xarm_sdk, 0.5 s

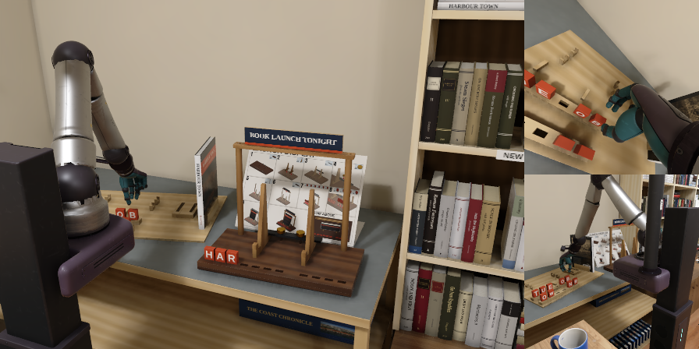R 531 207 105, -1 0 -100, 97 24 -1, 33, tips 15 23 124, 24 71 126, 7 70 125, -10 40 66, -21 39 59. Base. Camera -788 -826 802, 86 35 -36, 38 -93 -1
arm.set_servo_cartesian([530.6, 207.3, 105.0, -179.7, -0.1, 104.1])
arm.set_gripper_position(289)
arm.move_thumb(15.2, 22.9, 124.4)
arm.move_index(24.2, 71.0, 125.8)
arm.move_middle(6.5, 70.1, 125.1)
arm.move_ring(-9.9, 40.1, 66.1)
arm.move_little(-21.2, 39.3, 59.4)
base.move(0.0, 0.0, 0.0)

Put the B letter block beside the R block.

arm.set_servo_cartesian([531.9, 208.9, 81.2, -180.1, -0.2, 104.1])
arm.set_gripper_position(290)
arm.move_thumb(15.3, 23.0, 124.4)
arm.move_index(24.2, 70.9, 125.8)
arm.move_ring(-10.0, 40.1, 65.5)
arm.move_little(-21.8, 39.6, 59.5)
base.move(-0.1, 0.0, 0.0)
